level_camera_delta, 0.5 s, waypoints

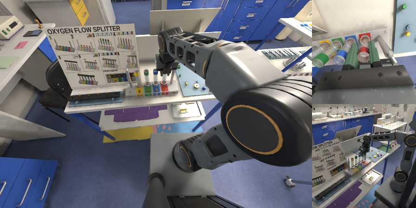R 45 375 422, -2 96 27, 99 -1 11, 23. Base. Camera 495, 0 86 52, 100 0 0

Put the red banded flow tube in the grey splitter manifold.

R500501500500500500515 B500500500
